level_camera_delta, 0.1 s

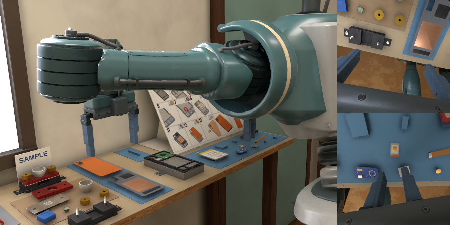R 257 370 1169, -1 100 -1, 58 1 82, 27. L -139 262 802, 0 100 0, 72 0 69, 110. Base. Camera 415, -1 23 97, 100 4 0

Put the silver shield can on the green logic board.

R518515506501498499500 L500500500500500500500 B500500500
